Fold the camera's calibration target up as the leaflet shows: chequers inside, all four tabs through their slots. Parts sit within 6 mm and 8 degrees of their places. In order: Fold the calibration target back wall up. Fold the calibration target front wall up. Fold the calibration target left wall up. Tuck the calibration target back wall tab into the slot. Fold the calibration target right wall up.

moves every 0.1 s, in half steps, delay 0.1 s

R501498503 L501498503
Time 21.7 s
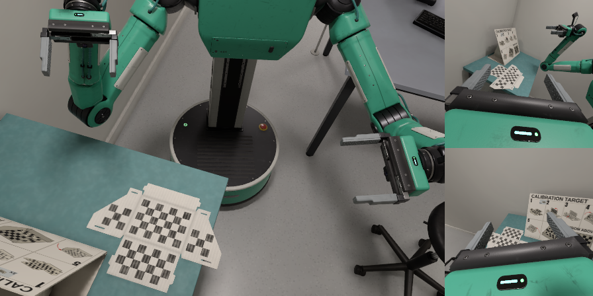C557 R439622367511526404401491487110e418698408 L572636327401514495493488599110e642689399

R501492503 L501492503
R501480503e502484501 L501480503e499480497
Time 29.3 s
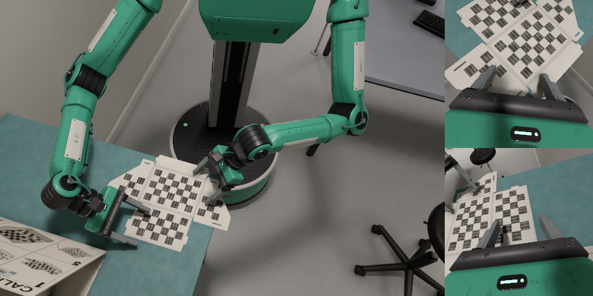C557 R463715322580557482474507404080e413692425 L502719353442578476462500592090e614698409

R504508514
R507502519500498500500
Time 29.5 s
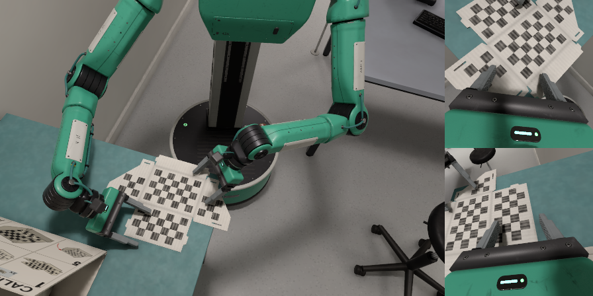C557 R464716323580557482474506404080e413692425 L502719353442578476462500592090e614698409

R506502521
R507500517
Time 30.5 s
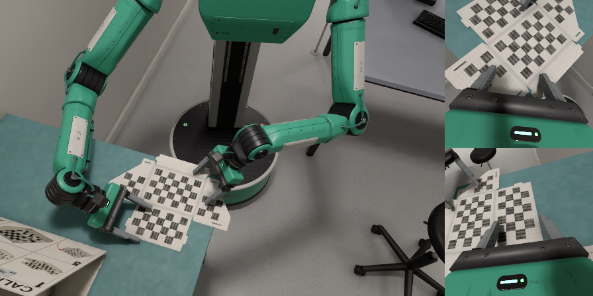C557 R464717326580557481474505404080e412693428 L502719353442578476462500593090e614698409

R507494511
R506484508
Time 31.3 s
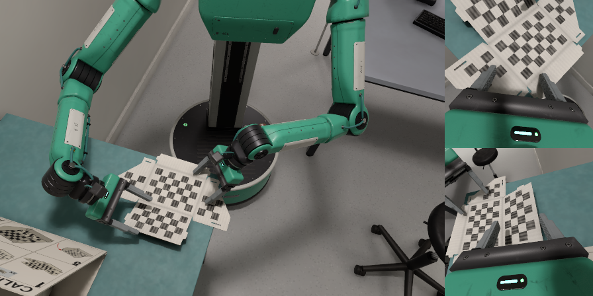C557 R465707328580557481474506404081e409691429 L502719353442578476463500593090e614698409

hold
hold
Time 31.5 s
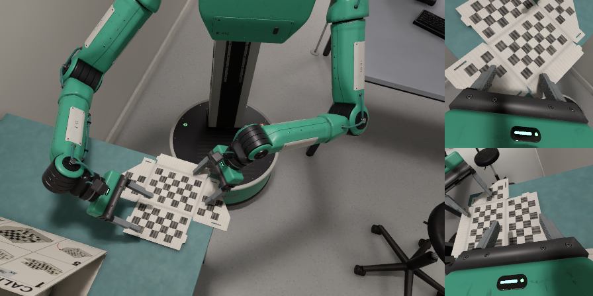C557 R465706329580557482474506404080e409691430 L502719353442578476463500593090e614698409

R497520489
R495540475
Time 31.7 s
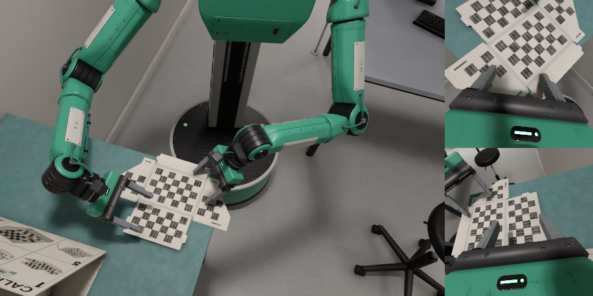C557 R465706329580557483474506404080e409691429 L502719353442578476462500593090e614698409

R495548471
R495540475
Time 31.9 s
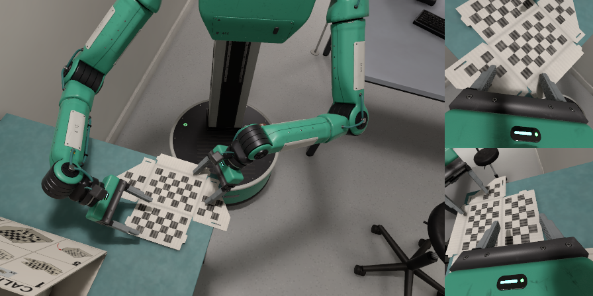C557 R464710327580557483475507404080e411691428 L502719353442578476462500593090e614698409

R497528489
R501520503
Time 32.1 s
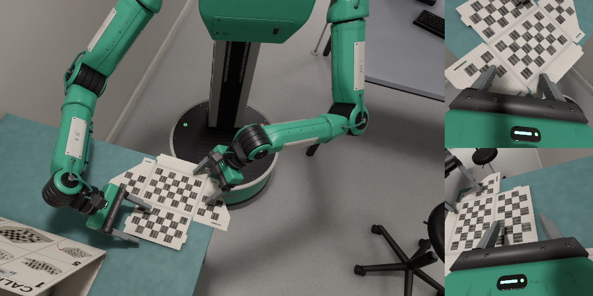C557 R464715324580557483475507404080e413692426 L502719353442578476462500593090e614698409

R504510514
R507504519
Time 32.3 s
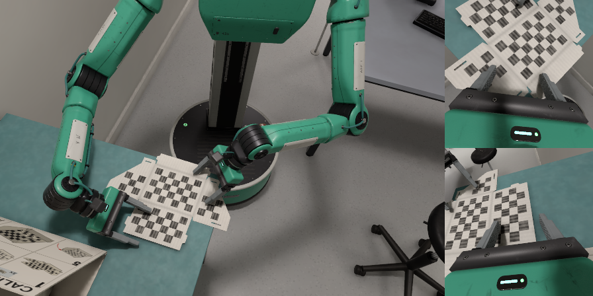C557 R464717323580557483475506403080e413692426 L502719353442578476462500593090e614698409

R506504521
R507502519
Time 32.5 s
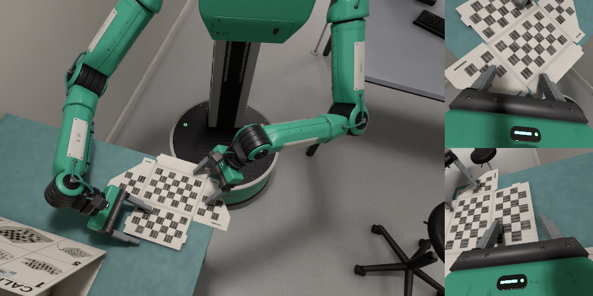C557 R464717325580557482474505404081e412693427 L502719353442578476462500593090e614698409

hold
hold
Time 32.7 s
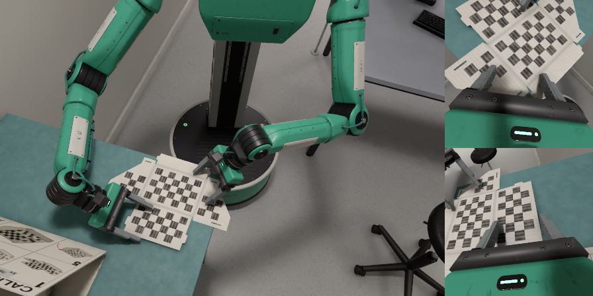C557 R464717326580557481474505404081e412693429 L502719353442578476462500593090e614698409

hold
R504492508
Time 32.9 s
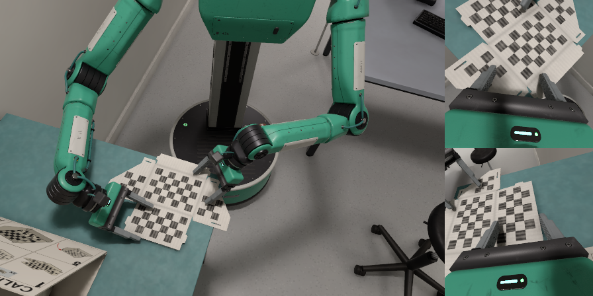C557 R464717326580557481474505404081e412693429 L502719353442578476462500593090e614698409

R503482509
R505468510
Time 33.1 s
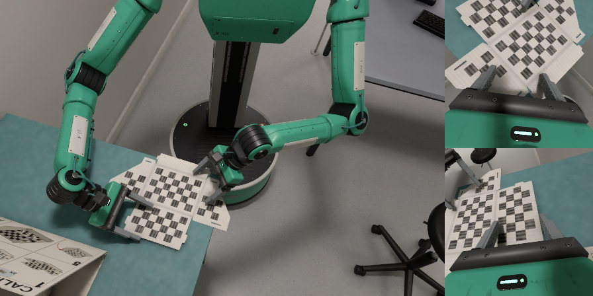C557 R464716327580557482474506404081e411693429 L502719353442578476463500593090e614698409

R506460513
R508454515
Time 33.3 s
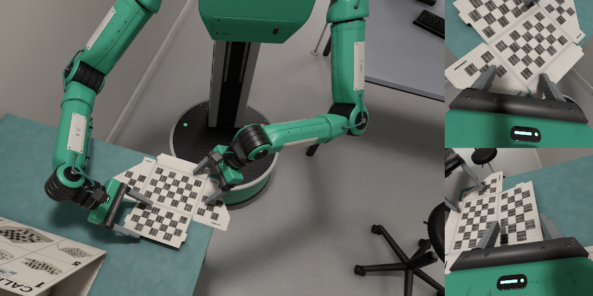C557 R464712327580557482474506404081e410692429 L502719353442578476463500593090e614698409

R507456517
R506470513
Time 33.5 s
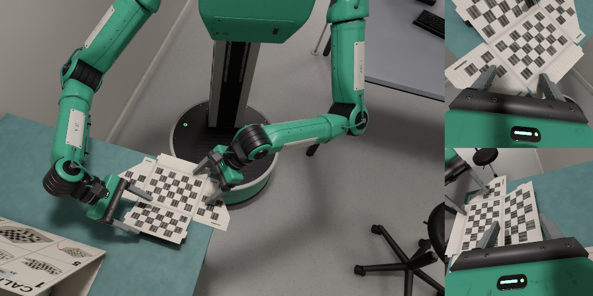C557 R465708329580557482474506404080e409691430 L502719353442578476463500593090e614698409

hold
hold
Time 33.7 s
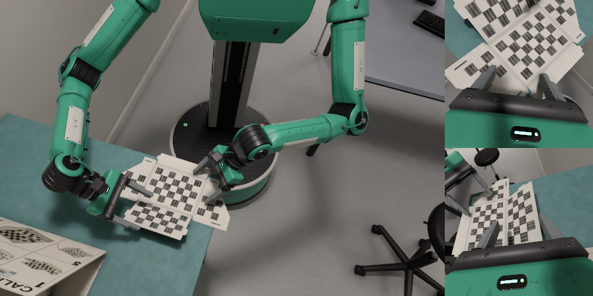C557 R465706330580557482474506404080e408690430 L502719353442578476463500593090e614698409

hold
R498512480500500500500
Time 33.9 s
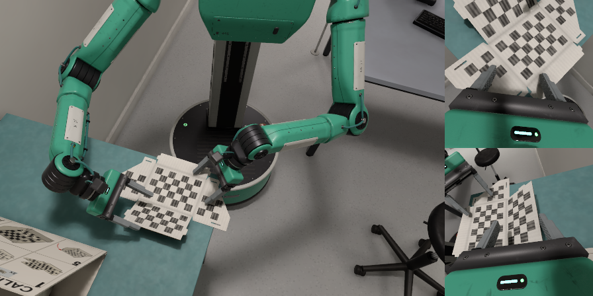C557 R465706330580557482474506404080e408690430 L502719353442578476463500593090e614698409

R493530464 L501510503
R495552471e530512478
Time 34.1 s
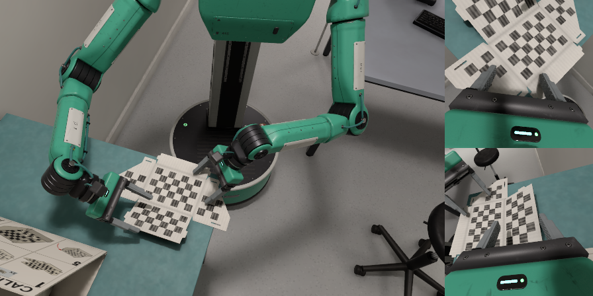C557 R465707327580557482474506404080e408690429 L502719353442578476463500593090e614698409

R498560493e524520497
R502542507
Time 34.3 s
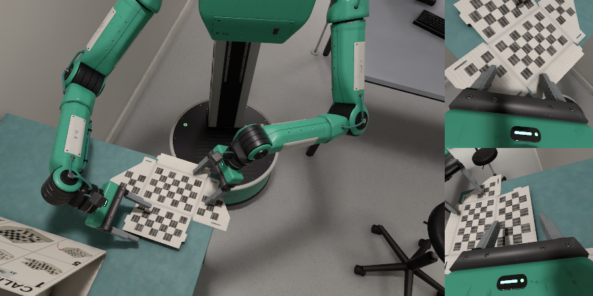C557 R464713324580557483474507404080e411691426 L502719353442578476463500593090e614698409

R503512511
R505500516
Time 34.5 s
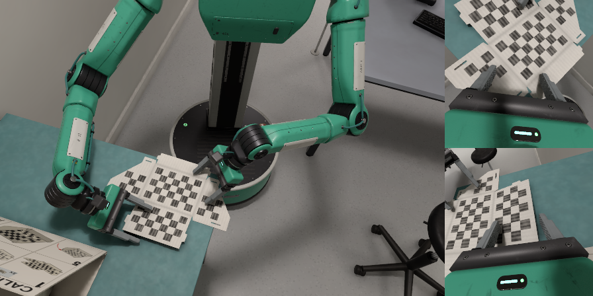C557 R464717325580557482474506404080e413693427 L502719353442578476463500593090e614698409

R508492520
R505468516
